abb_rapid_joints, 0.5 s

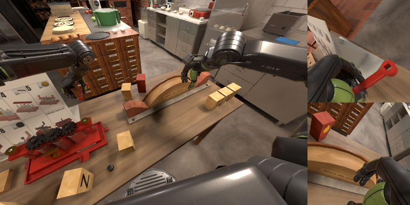R joints 123 70 -107 126 -104 74 -122, 440 -266 1007, 0 0 -100, 100 0 0, 38, tips 15 20 125, 24 73 125, 7 73 125, -10 40 66, -22 39 59. L joints 112 27 -117 81 84 -102 131, 553 248 958, 0 0 -100, -11 -99 0, 11, tips 16 -38 123, 22 -64 125, 4 -63 123, -13 -71 122, -27 -73 109. Torso joints 352. Base. Camera 99 -19 1317, 64 -15 -76, -23 -97 0
T_ROB_R: MoveAbsJ [122.8,69.6,-107.4,125.9,-104.1,73.6,-121.5], vmax, fine, tool0;
T_ROB_R: g_MoveTo 37.7;
T_ROB_R: Set_thumb [15.1,20.4,124.7];
T_ROB_R: Set_index [23.7,73.0,125.2];
T_ROB_R: Set_middle [6.5,73.2,124.8];
T_ROB_R: Set_ring [-10.0,40.2,66.0];
T_ROB_R: Set_little [-21.7,39.0,59.4];
T_ROB_L: MoveAbsJ [111.5,26.5,-116.5,80.5,84.3,-102.4,131.0], vmax, fine, tool0;
T_ROB_L: g_MoveTo 11.1;
T_ROB_L: Set_thumb [16.1,-37.7,123.4];
T_ROB_L: Set_index [22.1,-64.0,124.8];
T_ROB_L: Set_middle [4.0,-63.4,123.2];
T_ROB_L: Set_ring [-12.6,-70.9,122.1];
T_ROB_L: Set_little [-27.4,-73.2,109.3];
Set_torso [351.8];
Set_base [0.0,0.0,0.0];

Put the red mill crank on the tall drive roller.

T_ROB_R: g_MoveTo 37.8;
T_ROB_R: Set_thumb [15.2,20.3,123.8];
T_ROB_R: Set_index [23.7,73.2,125.2];
T_ROB_R: Set_middle [6.2,72.3,124.4];
T_ROB_R: Set_ring [-10.0,40.4,66.0];
T_ROB_R: Set_little [-21.5,39.1,59.5];
T_ROB_L: MoveAbsJ [116.6,35.9,-117.9,95.6,77.3,-93.9,117.4], vmax, fine, tool0;
T_ROB_L: g_MoveTo 0.0;
T_ROB_L: Set_thumb [16.5,-52.3,118.1];
T_ROB_L: Set_index [21.6,-57.0,122.8];
T_ROB_L: Set_middle [4.6,-57.3,120.7];
T_ROB_L: Set_little [-27.3,-73.1,109.3];
Set_base [0.0,0.1,0.0];
